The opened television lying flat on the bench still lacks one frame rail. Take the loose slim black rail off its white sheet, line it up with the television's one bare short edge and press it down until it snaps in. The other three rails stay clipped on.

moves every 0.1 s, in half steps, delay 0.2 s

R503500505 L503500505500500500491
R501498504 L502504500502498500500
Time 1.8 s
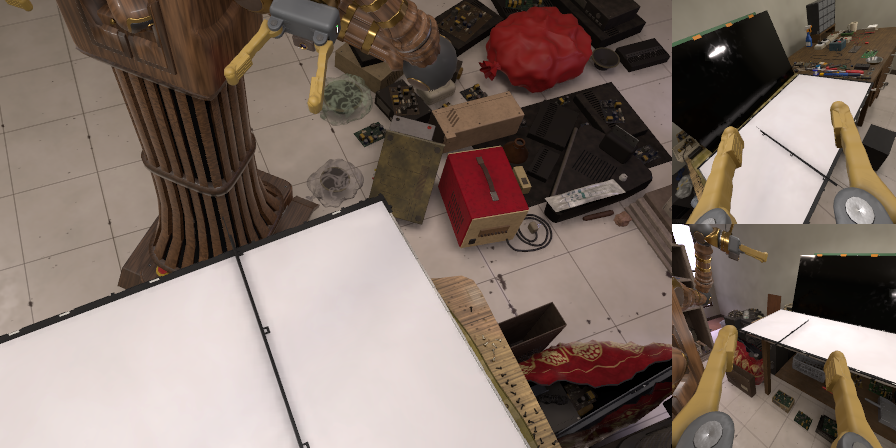C559 R383677443581507442442522422100e295655537 L491652390464529412408500538100e555695456

L501516492506494501483e508470501
L499540480514488500500e511456506
L499564467522482500491e513448504
L498586455528476501500
L497598449533472499490
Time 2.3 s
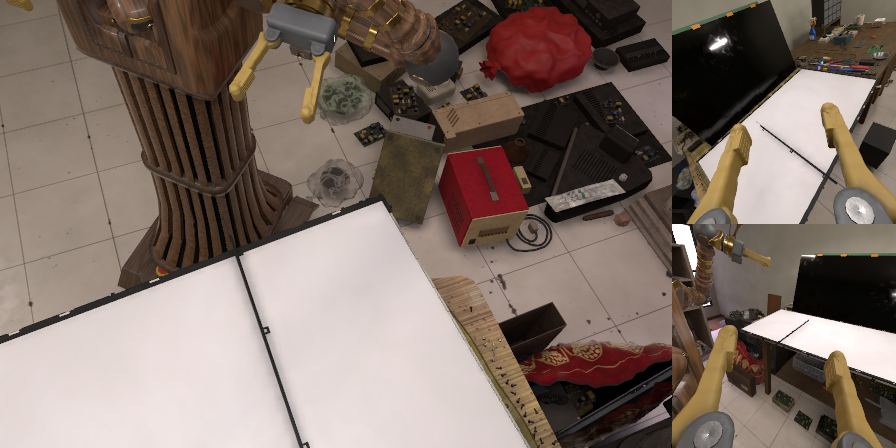C559 R383677443581507442442522422100e295655537 L490656387468534412406498534079e556694457

L497602445535470500500
L497604445535470500491
L497606445535470500500
L497608447535470500491
L497608447535470500500
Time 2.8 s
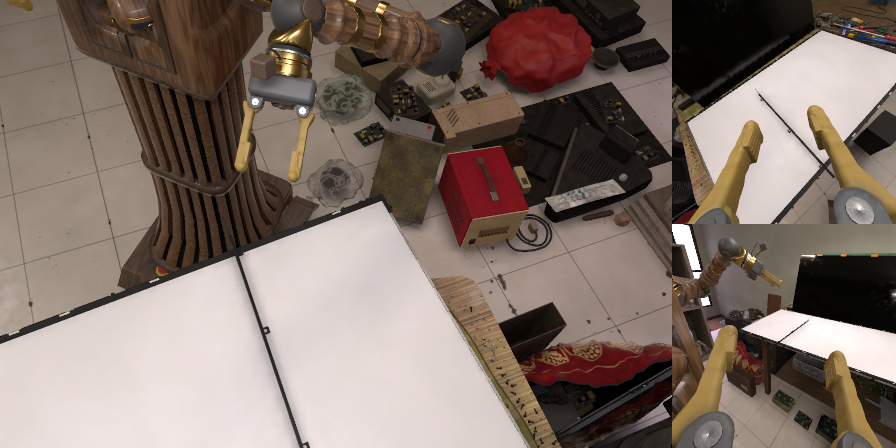C559 R383677443581507442442522422100e295655537 L489677375485555418401493513054e557686456

L497606447535468500491
L497606445535468498500
L495604444535470498500
L495606444535470500500
L495606446532472501500
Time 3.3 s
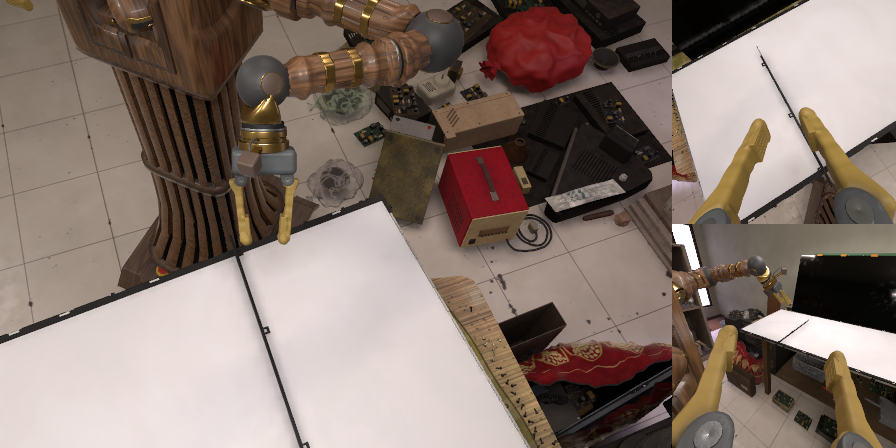C559 R383677443581507441441522422100e295655537 L488701363503574433401493488036e552672445

L495606446528474501500
L495602446524478500497
L494588452518484499500
L496566465512488500500
L497540479
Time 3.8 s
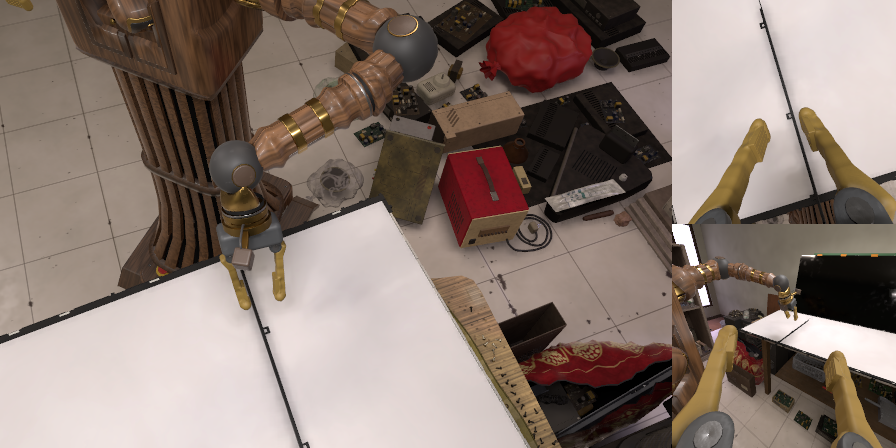C559 R383677443581507441441522422100e295655537 L486724350514587453405499469033e539662429

hold
L502504500
hold
L504498503502500500500
hold
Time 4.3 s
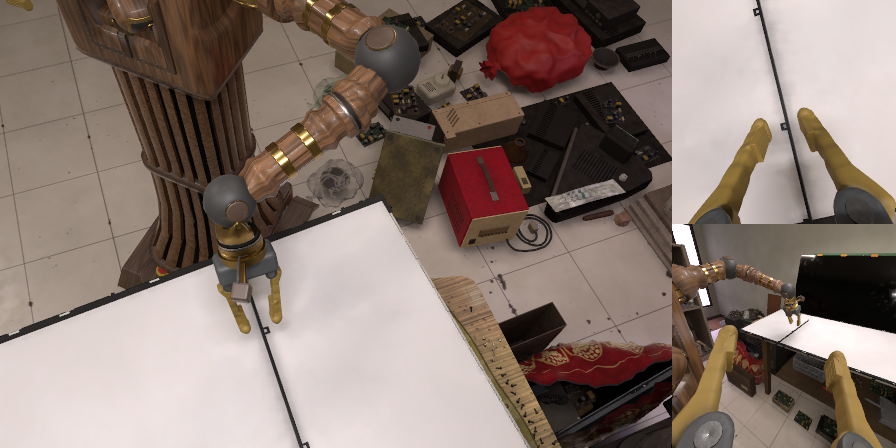C559 R383677443581507442442522422100e295655537 L485731346516589457406500465033e532661423

hold
hold
hold
hold
L503498507
